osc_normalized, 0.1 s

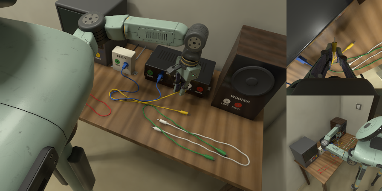R 548 -377 856, -1 0 -100, -80 -59 0, 11. Base. Camera -38 -296 1447, 66 8 -75, 19 -98 6

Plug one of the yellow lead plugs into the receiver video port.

[0.021, 0.027, 0.017, 0.006, 0.007, 0.213, 1.00, 0.000, 0.000, 0.000]
